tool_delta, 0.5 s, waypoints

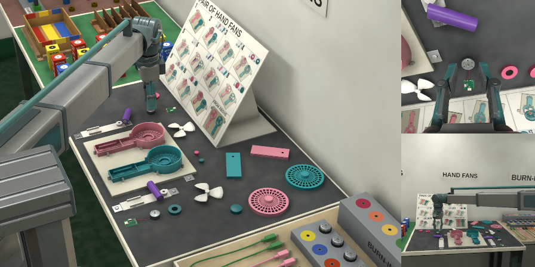R -157 1042 1645, 0 100 0, -25 0 97, 35. Camera 1084, -1 58 82, 100 1 0

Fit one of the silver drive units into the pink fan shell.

R499499519
